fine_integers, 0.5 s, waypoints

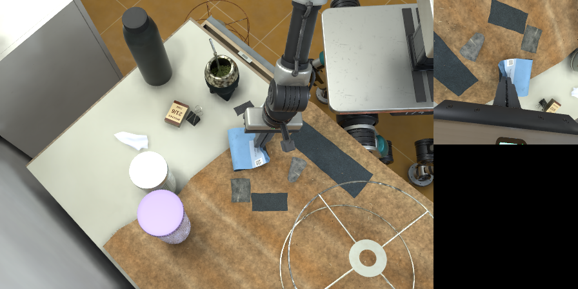R 482 308 30, 22 1 -98, 97 6 22, 2. Camera 493 740 1209, 8 -34 -94, -100 0 -9
48185,30763,2987,20408,21720,2389,234

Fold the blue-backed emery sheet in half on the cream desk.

48112,30775,2806,20390,21704,2413,2634
